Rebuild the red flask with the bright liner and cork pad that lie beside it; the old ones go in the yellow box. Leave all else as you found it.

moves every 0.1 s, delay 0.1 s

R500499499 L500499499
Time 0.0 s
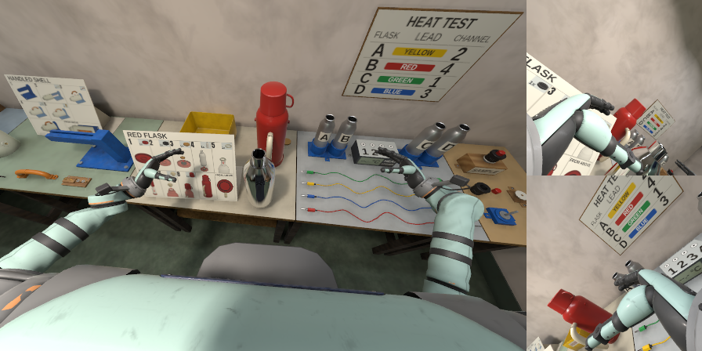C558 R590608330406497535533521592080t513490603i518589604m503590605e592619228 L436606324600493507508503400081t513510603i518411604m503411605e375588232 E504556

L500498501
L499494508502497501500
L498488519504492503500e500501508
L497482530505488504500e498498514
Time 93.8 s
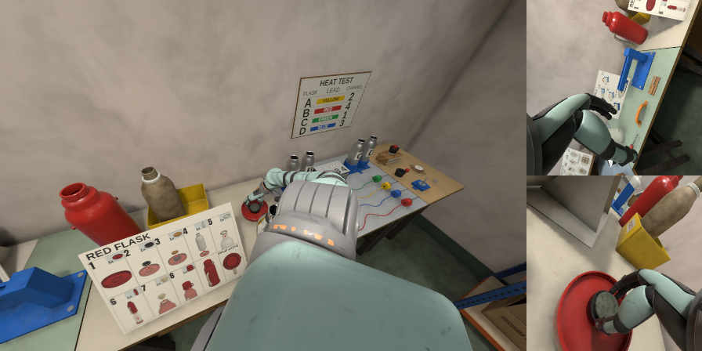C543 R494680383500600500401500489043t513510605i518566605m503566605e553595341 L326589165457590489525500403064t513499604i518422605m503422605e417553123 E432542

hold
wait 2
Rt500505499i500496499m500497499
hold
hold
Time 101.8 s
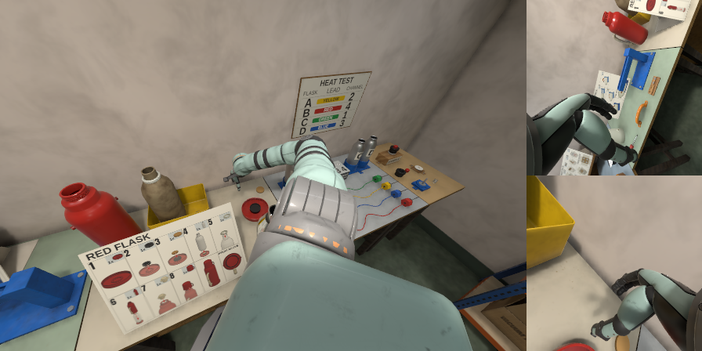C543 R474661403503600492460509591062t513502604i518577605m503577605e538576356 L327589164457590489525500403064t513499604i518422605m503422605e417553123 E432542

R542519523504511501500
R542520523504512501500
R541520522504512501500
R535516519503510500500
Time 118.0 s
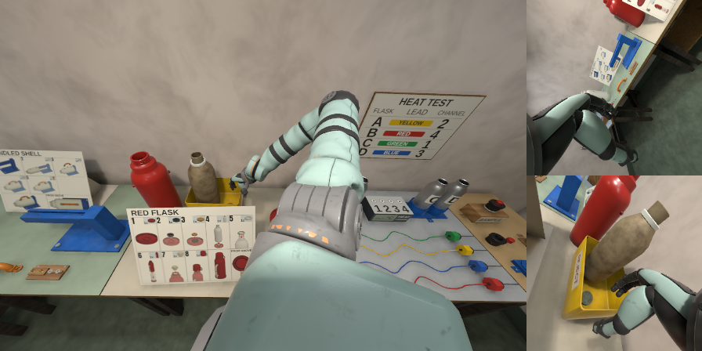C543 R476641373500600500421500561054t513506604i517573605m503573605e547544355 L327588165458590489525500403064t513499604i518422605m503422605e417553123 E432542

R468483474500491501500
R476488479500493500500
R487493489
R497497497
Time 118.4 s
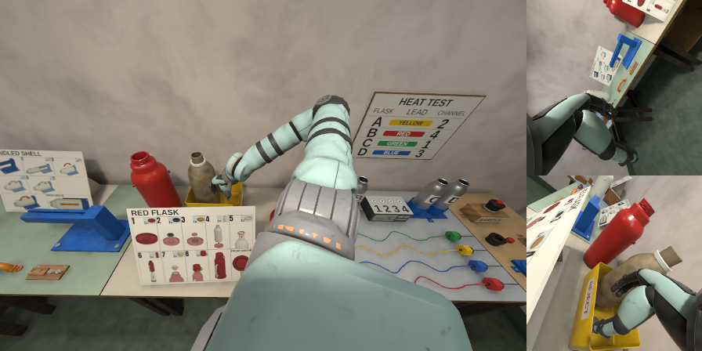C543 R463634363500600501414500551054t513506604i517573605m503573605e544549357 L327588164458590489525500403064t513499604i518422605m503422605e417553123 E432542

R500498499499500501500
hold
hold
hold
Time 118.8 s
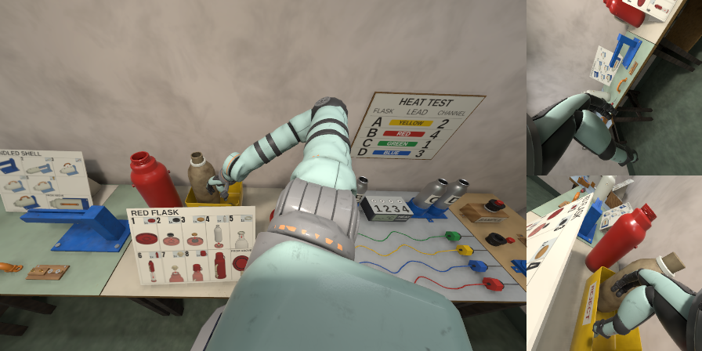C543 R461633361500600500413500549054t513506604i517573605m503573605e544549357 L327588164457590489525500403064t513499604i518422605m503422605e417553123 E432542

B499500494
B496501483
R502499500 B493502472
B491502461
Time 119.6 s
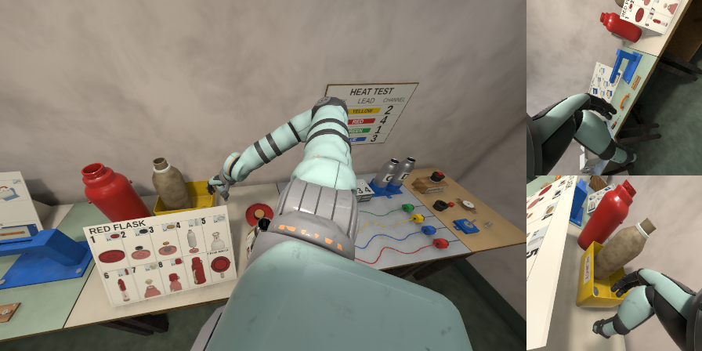C543 R461633361500600500413500549054t513506604i517573605m503573605e540549358 L327588164457590489525500403064t513499604i518422605m503422605e419553121 E432542

B483504426
B482505425
B482505425
B483505427
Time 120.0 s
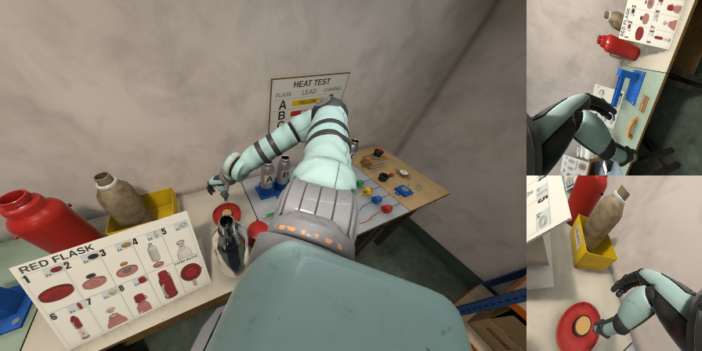C544 R461633361500600500413500549054t513506604i517573605m503573605e539549358 L327588164458590489525500403064t513499604i518422605m503422605e420553121 E432542

R501498499 B484504432
B485504437
B487504444
B489503454
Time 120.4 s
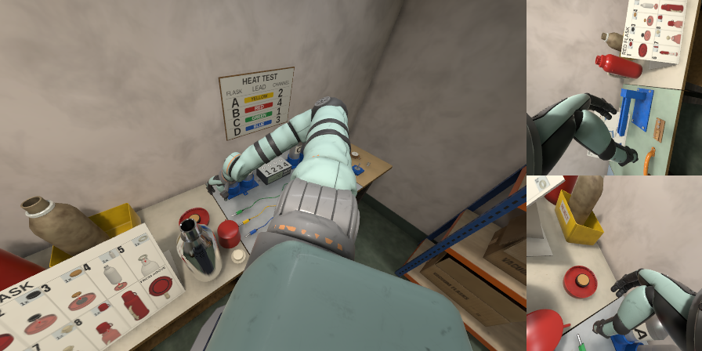C543 R461633361500600500413500549054t513506604i517573605m503573605e540549358 L326588165458590489525500403064t513499604i518422605m503422605e418553122 E432542

B492502464
B494501475
B497500487
B500500494
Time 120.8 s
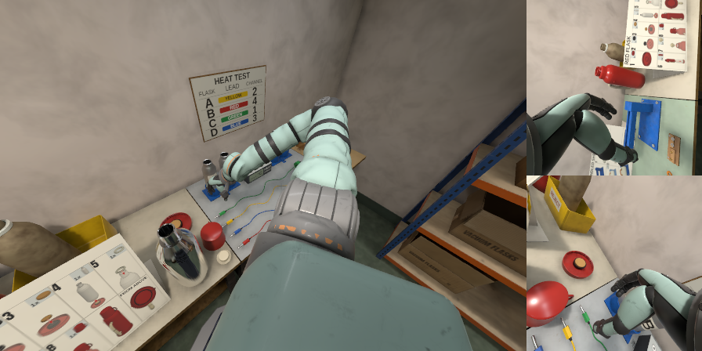C543 R461633361500600500413500549054t513506604i517573605m503573605e542549358 L327588165457590489525500403064t513499604i518422605m503422605e417553123 E432542

B502498489
B504496478
B506494467
B508492456
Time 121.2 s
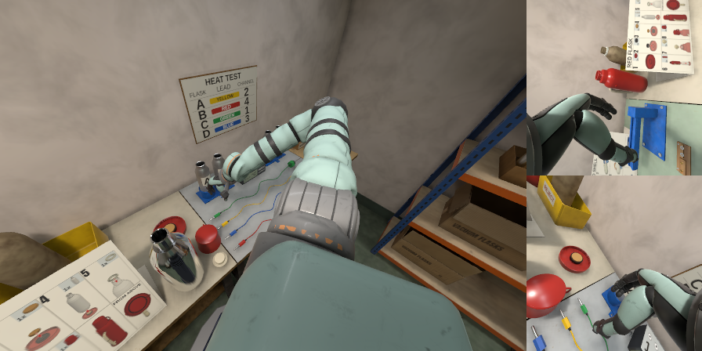C543 R461633361500600500413500549054t513506604i517573605m503573605e542550358 L327589165458590489525500403064t513499604i518422605m503422605e419553122 E432542

B509491446
B510489438
B512488433
B512487428
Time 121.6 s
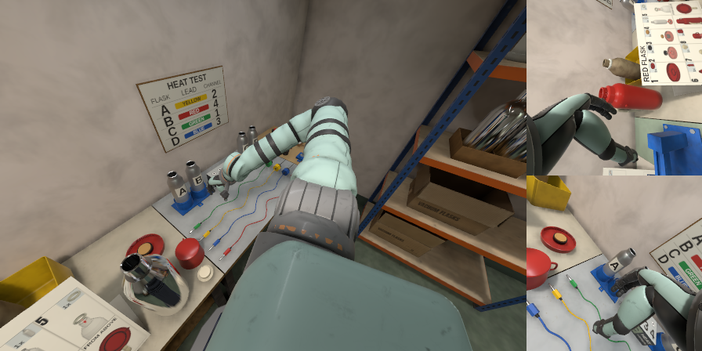C543 R461633361500600500413500549054t513506604i517573605m503573605e541550358 L327589165458590489525500403064t513499604i518422605m503422605e420553120 E432542

B512487425
B513487425
B513487427
B512487430
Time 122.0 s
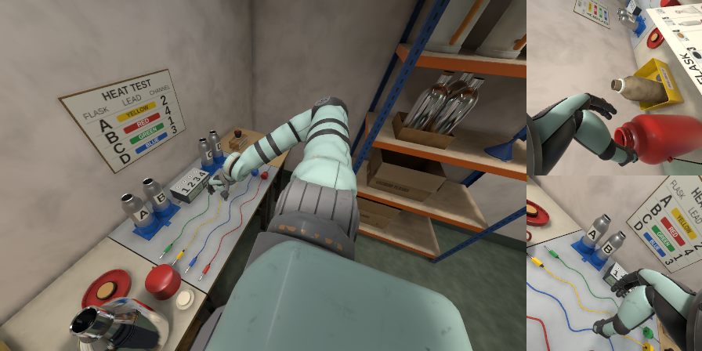C543 R461633361500600500413500549054t513506604i517573605m503573605e541549357 L327588164458590489525500403064t513499604i518422605m503422605e421553120 E432542

B510488435
B509490443
B508492452
B507493461
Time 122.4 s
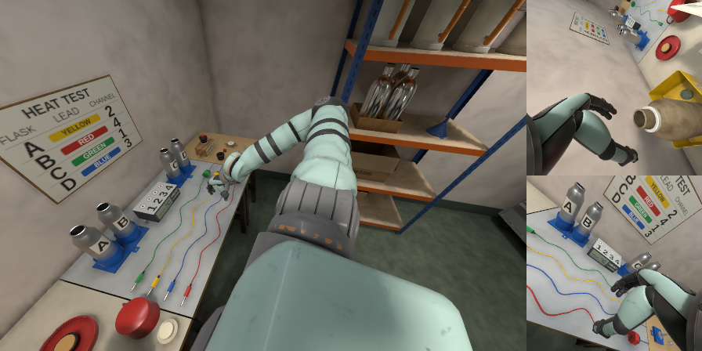C544 R461633361500600499413500549054t513506604i517573605m503573605e542549357 L327588164458590489525500403064t513499604i518422605m503422605e420553120 E432542

B505495472
B503497485
hold
hold
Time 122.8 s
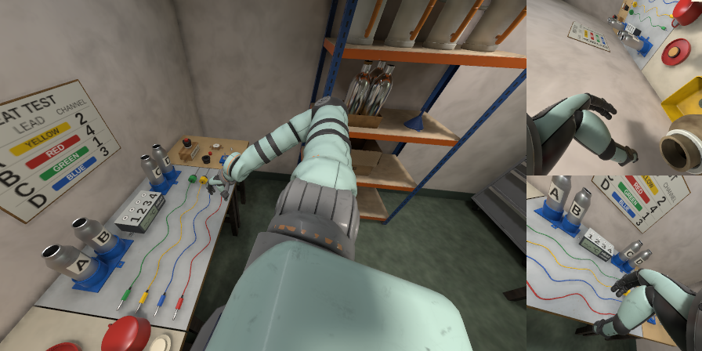C544 R461633361500600500413500549054t513506604i517573605m503573605e544549357 L327588164458590489525500403064t513499604i518422605m503422605e418553122 E432542

hold
hold
hold
hold
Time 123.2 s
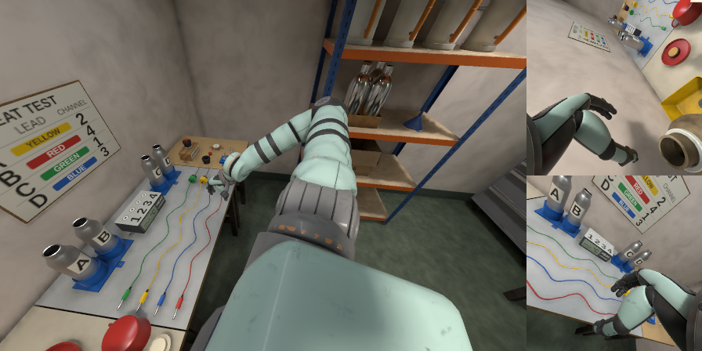C543 R461633361500600500413500549054t513506604i517573605m503573605e543549357 L327588165457590489525500403064t513499604i518422605m503422605e417553123 E432542

E504500
E519501
E544502
E574503
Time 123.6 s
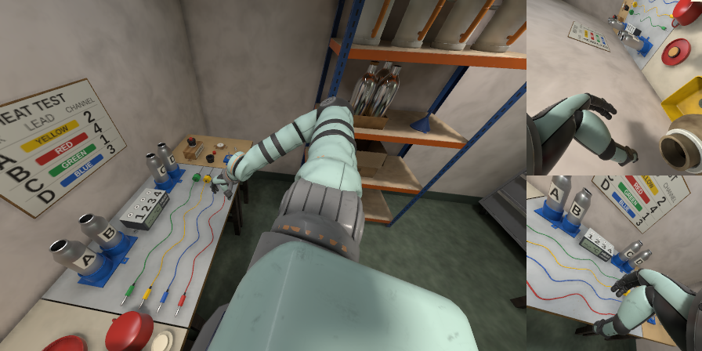C544 R464633362500600500414500551054t513506604i517573605m503573605e547549356 L325588169457590490522500403064t513499604i518422605m503422605e415553125 E434543

E603505
E627506
E646507
E657507
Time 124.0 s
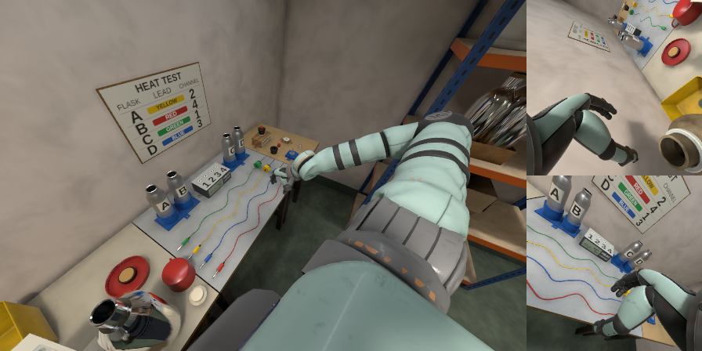C546 R530632364500600500447500585054t513506604i517573605m503573605e600549320 L317588256458590511475500403064t513499604i518422605m503422605e376552177 E461544

E660507
E655507
E642507
E623506
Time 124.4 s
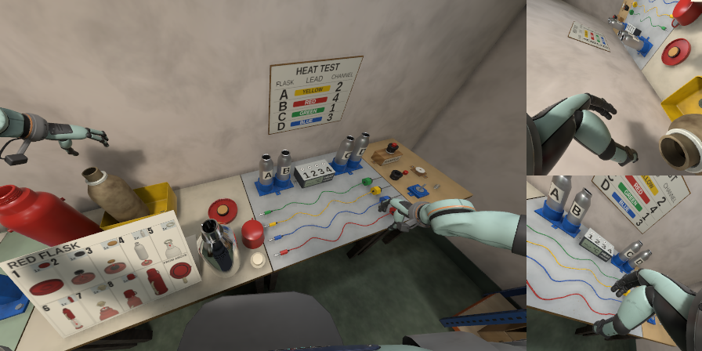C548 R609632313500600500514500599054t513506604i517573605m503573605e635548235 L377587368475590536418500442064t513499604i518422605m503422605e371551268 E501546

E597504
E566503
hold
hold
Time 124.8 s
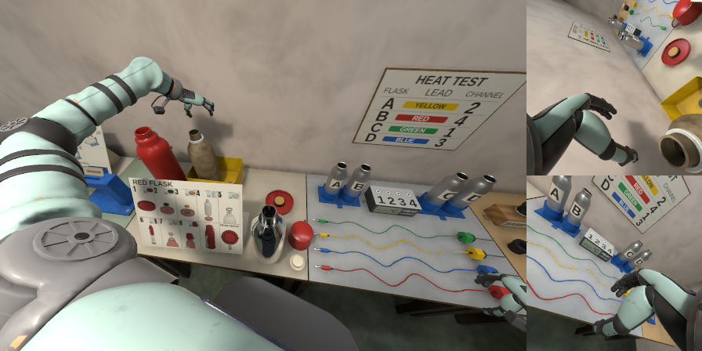C549 R633631263500600500553500585054t513506604i517573605m503573605e626547180 L443586405491590543402500480064t513499604i518422605m503422605e398551317 E525547

hold
hold
hold
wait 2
L508499485498503500500
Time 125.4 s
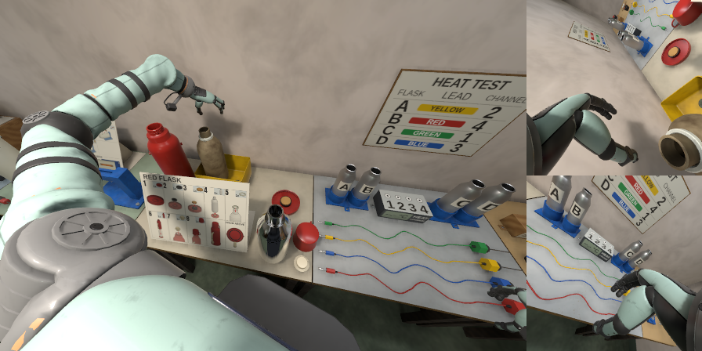C549 R634631259500600500555500583054t513506604i517573605m503573605e624547176 L448586407492590543402500483064t513499604i518422605m503422605e400551320 E527547

L516501470496507499500
L521501460495509499500
L525501454494511499500
L527502452493512500500
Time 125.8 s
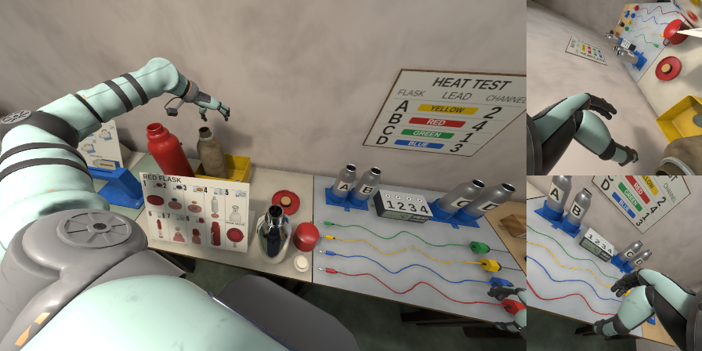C549 R634631258500600500555500583054t513506604i517573605m503573605e624547176 L456587394497592539400500493064t513499604i518422605m503422605e397549316 E527547

L528503452493511500500
L527503453493511500500
L527503453492511500500
L527502452492511500500
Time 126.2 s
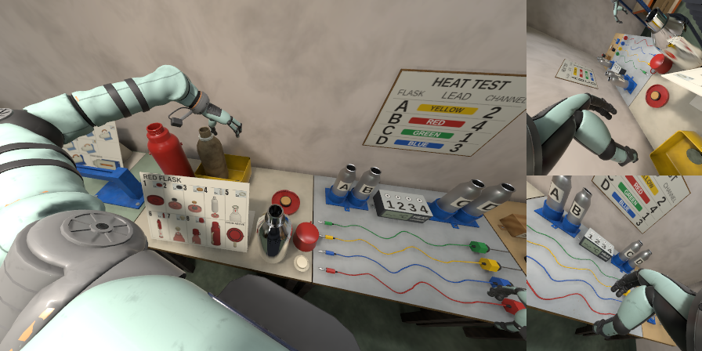C549 R634631259500600500555500583054t513506604i517573605m503573605e624548176 L469589373502595530400499510064t513499604i518422605m503422605e394546313 E527547

L527502452493511500500
L527502452493511501500
L527502452493512501500e508502508
L528502452493512501500
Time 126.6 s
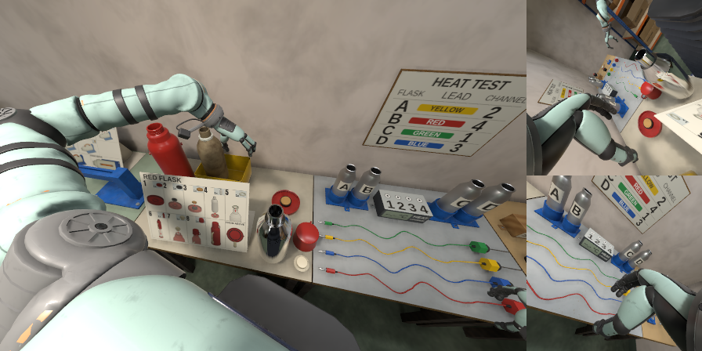C549 R634631259500600500555500583054t513506604i517573605m503573605e624547176 L481591352505598520403499526064t513499604i518422605m503422605e394547314 E527547

L528502452493511502500
L527503452493511502500
L527502453494511502500
L527502452494511502500
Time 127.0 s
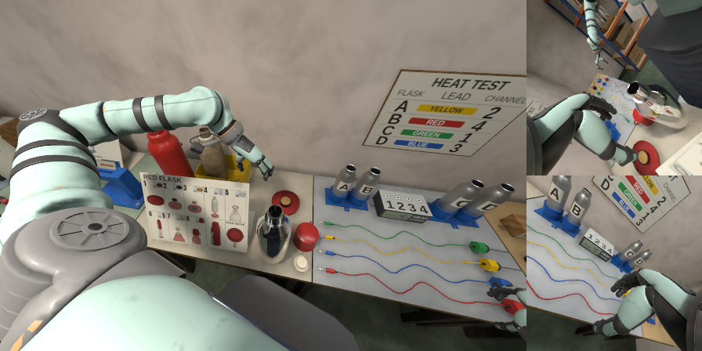C549 R634632259500600500555500583054t513506604i517573605m503573605e624548176 L493593331504599510409499542064t513499604i518422605m503422605e400550320 E527547

L527502453494511503500
L523501460494510502500
L518501468496508502500
L509500481498504501500
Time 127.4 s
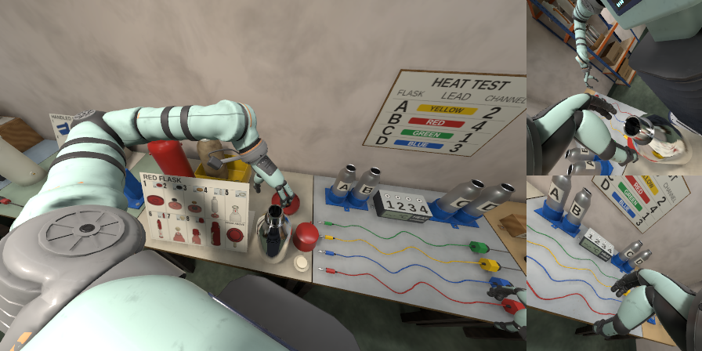C549 R634632259500600500555500583054t513506604i517573605m503573605e624548176 L504594312500600501417500555064t513499604i518422605m503422605e412555329 E527547

hold
hold
hold
L499499500
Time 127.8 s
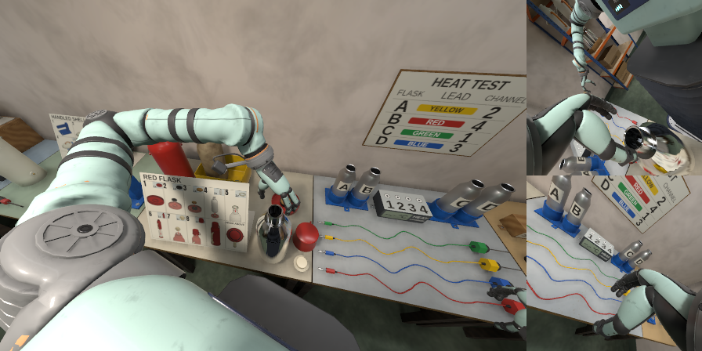C549 R634632259500600500555500583054t513506604i517573605m503573605e624548176 L506594309500600500418499557064t513499604i518422605m503422605e416556331 E527547

hold
L500500499
L500500499
hold
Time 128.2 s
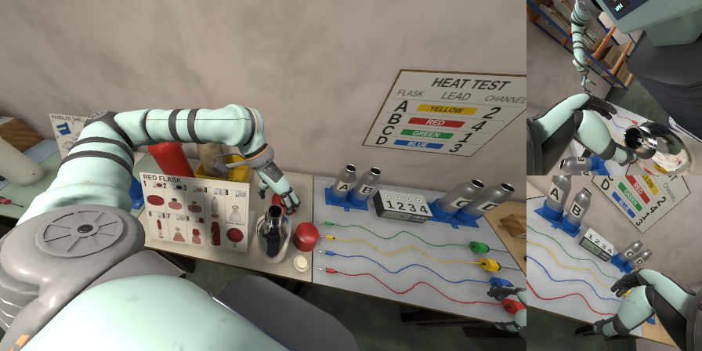C549 R634632259500600500555500583054t513506604i517573605m503573605e624548176 L506595309500600500418500557064t513499604i518422605m503422605e416557331 E527547

hold
L499512500
L499525500
L498528500
L498526500
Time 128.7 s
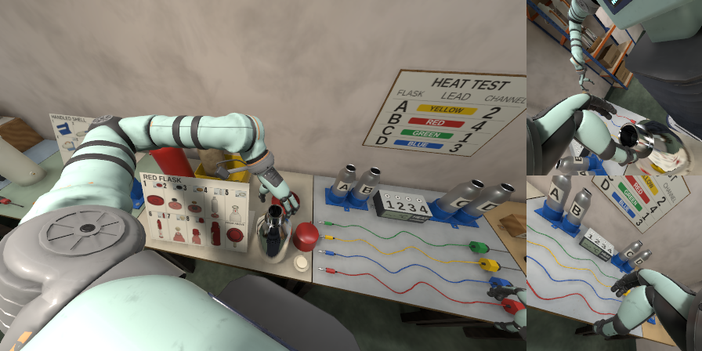C549 R634632259500600500555500583054t513506604i517573605m503573605e624548176 L506601309500600500418500557064t513499604i518422605m503422605e416560330 E527547

L499520500
L499512499
hold
L499500499
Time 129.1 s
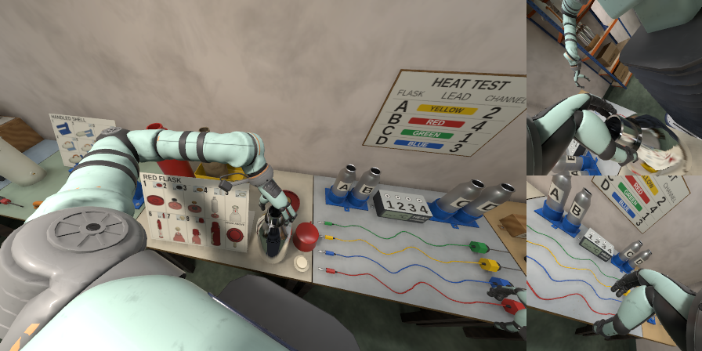C549 R634632259500600500555500583054t513506604i517573605m503573605e624548176 L506610309500600500418500557064t513499604i518422605m503422605e416566329 E527547

hold
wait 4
L498498499
hold
hold
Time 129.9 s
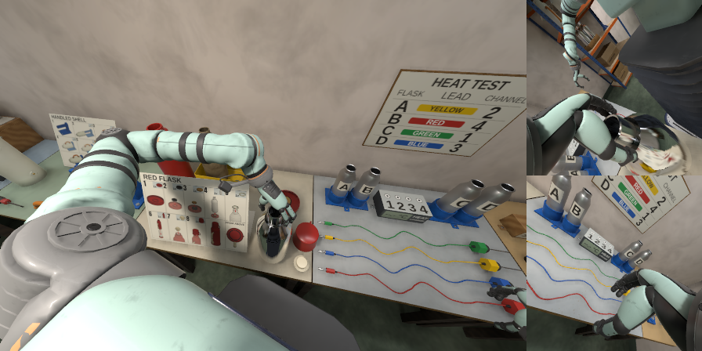C549 R634632259500600500555500583054t513506604i517573605m503573605e624548176 L506610309500600500418500557064t513499604i518422605m503422605e416566329 E527547

hold
Lt500494500i500505500m500505500
hold
Lt500494500i500505500m500505500
Lt500495500i500505500m500505500
Lt500495500i500505500m500505500
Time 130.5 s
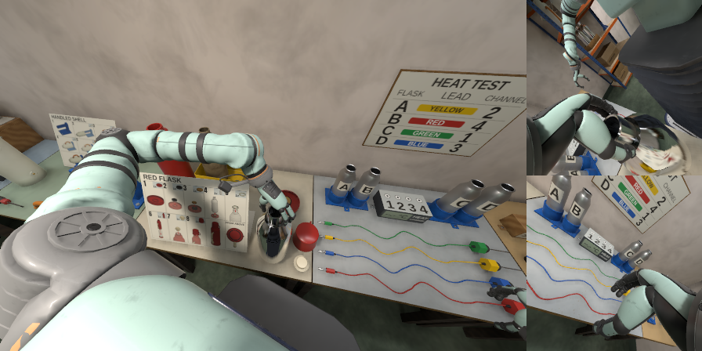C549 R634632259500600500555500583054t513506604i517573605m503573605e624548176 L506610309500600500418500557054t513494604i518427605m503427605e416566329 E527547

Lt500495500i500505500m500505500
Lt500495500i500505500m500505500
Li500505500m500505500
Lt500496500i500505500m500505500
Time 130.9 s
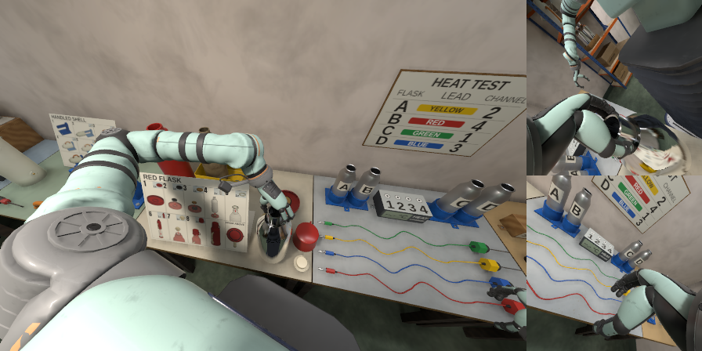C549 R634632259500600500555500583054t513506604i517573605m503573605e624548176 L506610309500600500418500557042t513488604i518433605m503433605e416566329 E527547

Lt500501500i500505500m500501500
Lt499500500i500501500
Lt500488499i500507499m500504499
Lt502476495i499513497m500508498
Lt503469491i499518495m501511497
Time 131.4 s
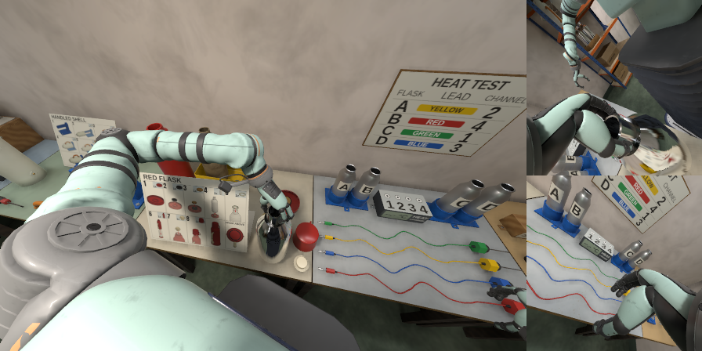C549 R634632259500600500555500583054t513506604i517573605m503573605e624548176 L506610309500600500418500557039t513488605i518437606m503435605e416566329 E527547

L499498499t502471491
L499496499t502470491i499520494m501513496
L499493500t502471491
L499489501
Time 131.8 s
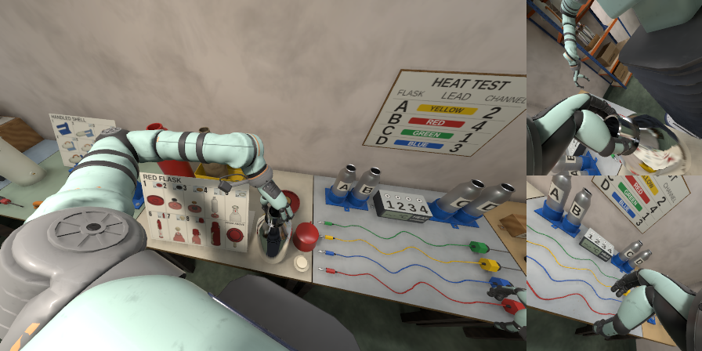C549 R634632259500600500555500583054t513506604i517573605m503573605e624548176 L506610309500600500418500557035t513485605i518438605m503436605e416566329 E527547

L499488507
L499487517
L500487526500499500500
L500487532500498500500
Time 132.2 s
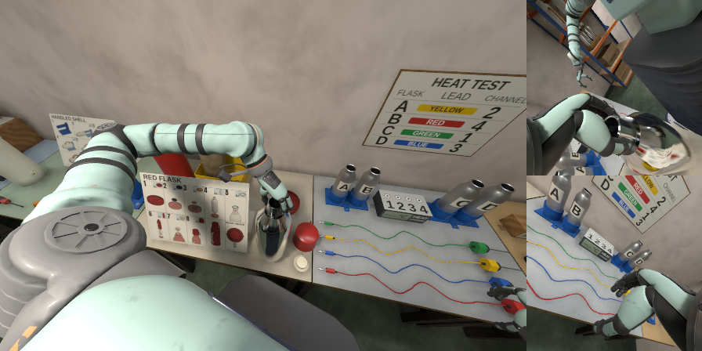C549 R634632259500600500555500583054t513506604i517573605m503573605e624548176 L506605315500600500418500557035t513485605i517439605m503436605e415563329 E527547

L502486536500497500500
L506483540500497500500
L510482542500496500500
L514484544501494499500
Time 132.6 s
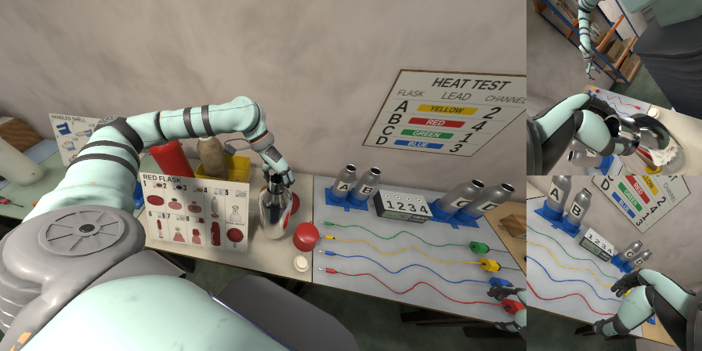C549 R634632259500600500555500583054t513506604i517573605m503573605e624548176 L508599332500600499416500554035t513485605i517439605m503436605e418560331 E527547

L517487543501493499500
L519489542501493500500
L519492539501493500500
L517495535502493500500
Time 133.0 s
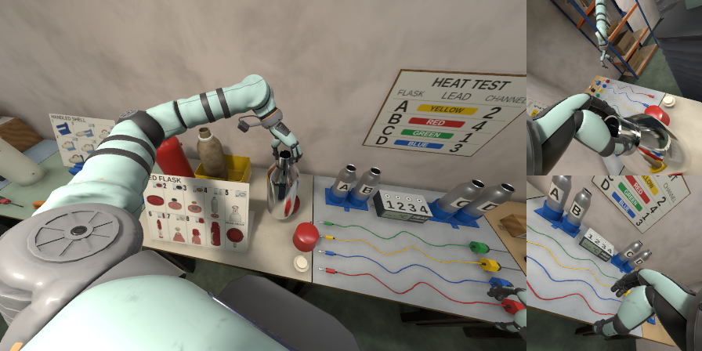C549 R634632258500600500555500583054t513506604i517573605m503573605e624548176 L516595352500600499411501545035t513485605i517439605m503436605e429559335 E527547

L514497530502493500500
L511497523501494500500
L508497516501495500500
L505498509
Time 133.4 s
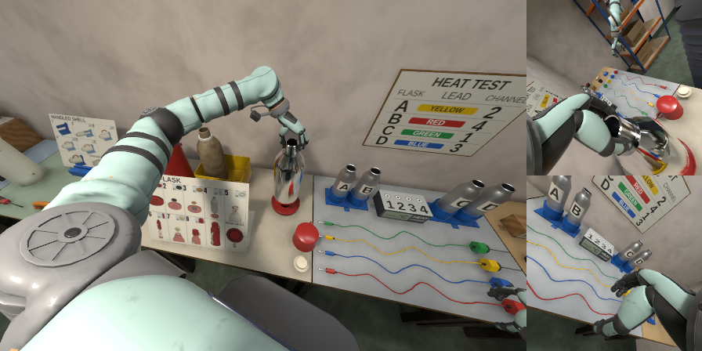C549 R634632258500600500555500583054t513506604i517573605m503573605e624547176 L522595364499600499407500537035t513485605i517439605m503437605e439559337 E527547

L502498504501498499500
hold
hold
L499497499501500500500
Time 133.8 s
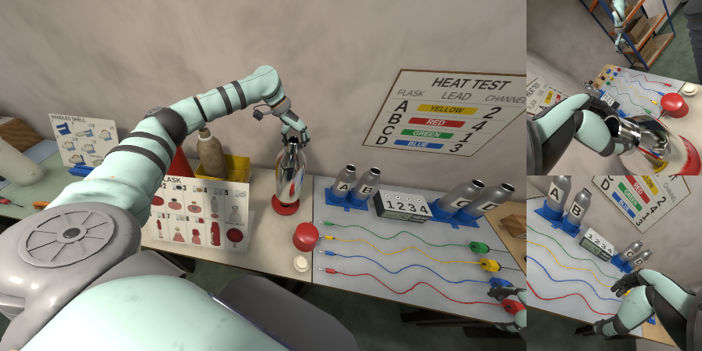C549 R634632258500600500555500583054t513506604i517573605m503573605e624547176 L523595366500600499406500534035t513485605i517439605m503437605e441559338 E527547

hold
hold
L499498499
hold
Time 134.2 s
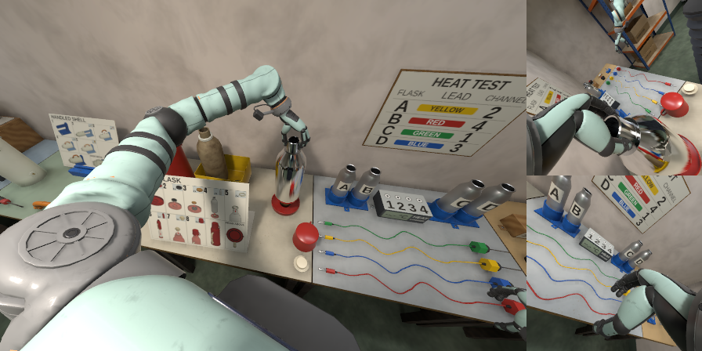C549 R634632258500600500555500583054t513506604i517573605m503573605e624547176 L523595366500600500406500534035t513485605i517439605m503437605e441559338 E527547

L499500499
L499504500
L500506500
L500506500
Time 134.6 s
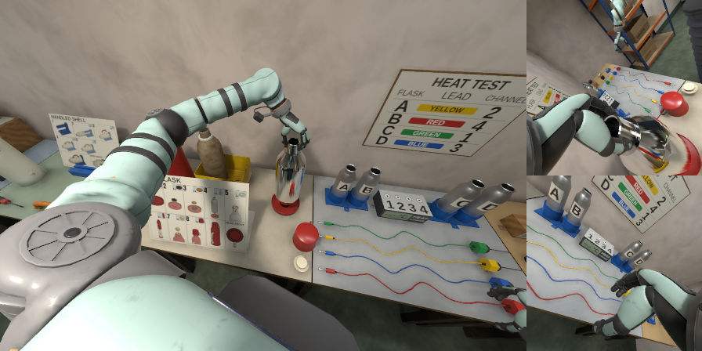C549 R634632258500600500555500583054t513506604i517573605m503573605e624547176 L523597367500600500406500534035t513485605i517439605m503437605e442560337 E527547

L500506500
L500505500
L499504499
L499503499
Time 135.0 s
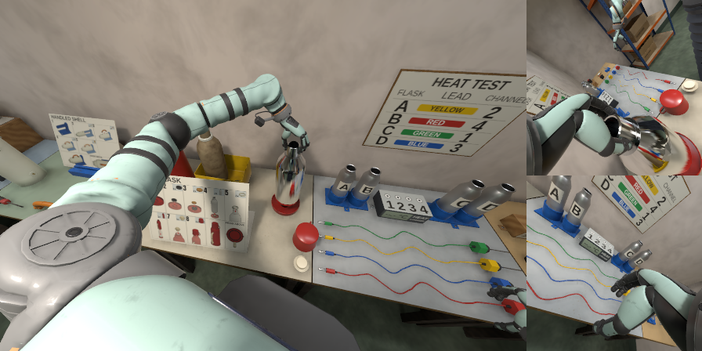C549 R634632258500600500555500583054t513506604i517573605m503573605e624547176 L524601367500600500406500534035t513485605i517439605m503437605e443562337 E527547

L499502499
L499501499
hold
hold
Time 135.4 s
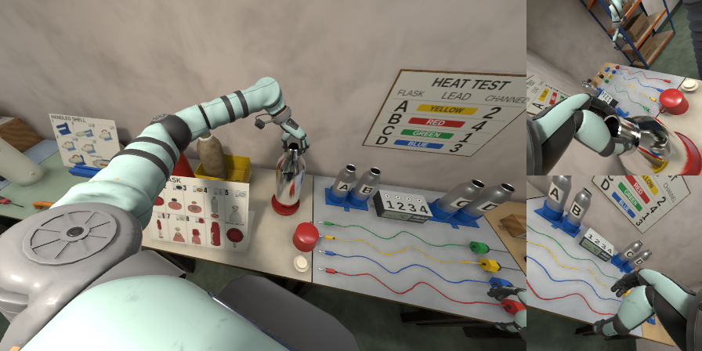C549 R634632258500600500555500583054t513506604i517573605m503573605e624547176 L524602367500600500406500534035t513485605i517439605m503437605e443563337 E527547

hold
L499500500t502477494i500515497m500509498
Lt500492499i500505499m500503499
L498499500t500501500i500499500m500499500
L498497500t500501500i499499500m500499500
L499490500t500501500i499498500m500498500
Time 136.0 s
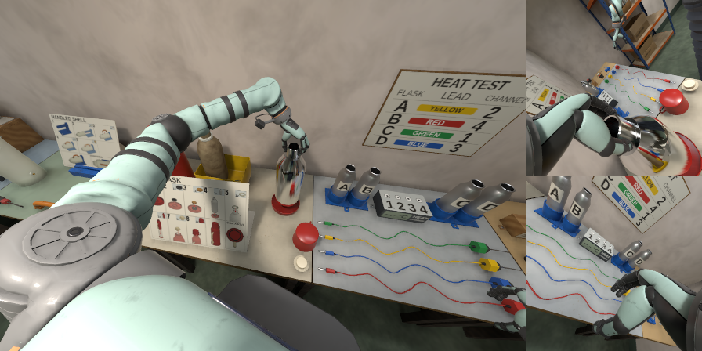C549 R634632259500600500555500583054t513506604i517573605m503573605e624548176 L524602367500600500406500534037t513486605i518438605m503436605e443563337 E527547

L499483499t500502500i500498500m500498500
L499478499t500506500i500495500m500495500
L498477499t500509500i500490500m500490500
L498484499t500510500i500488500m500488500
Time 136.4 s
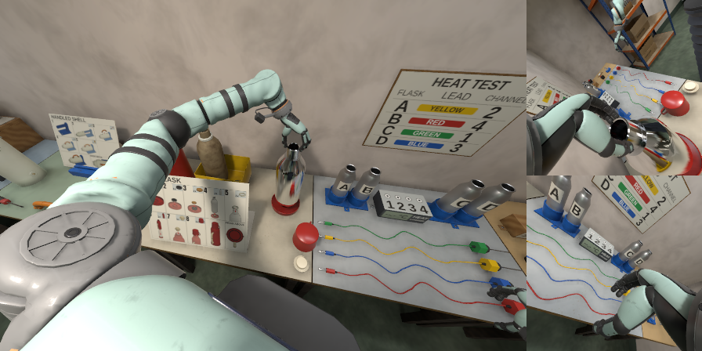C549 R634632258500600500555500583054t513506604i517573605m503573605e624548176 L524596367500600500406500534043t513489605i517434605m503432605e443560338 E527547

L499494499m501493500
hold
hold
L500509499
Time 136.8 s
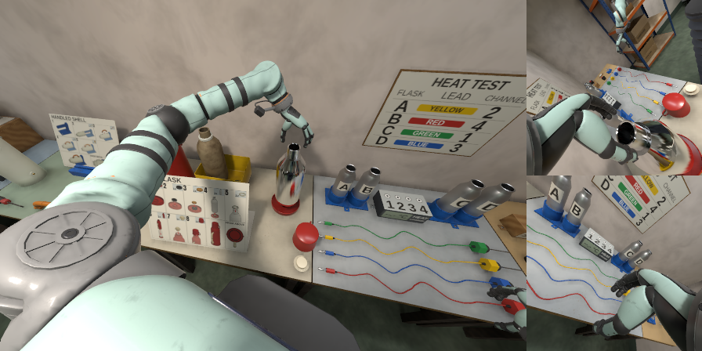C549 R634632258500600500555500583054t513506604i517573605m503573605e624548176 L524592367500600500406500534064t513499605i517423606m504422606e443558338 E527547

L501518499
L500517499
L499512499
L499509499
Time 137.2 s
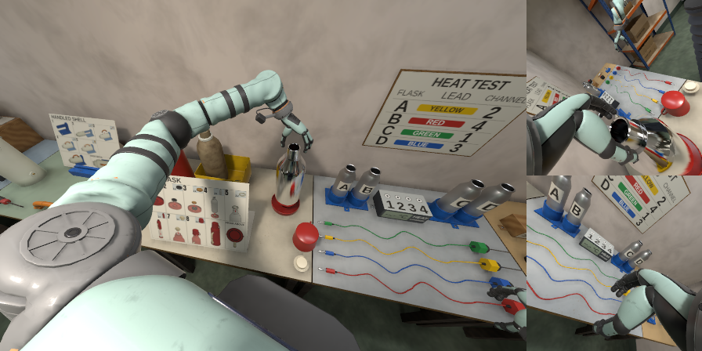C549 R634632258500600500555500583054t513506604i517573605m503573605e624548176 L525599367500600500406500534065t513500605i517422605m504422606e444561338 E527547

L498507499
L498503499
L499500499
hold
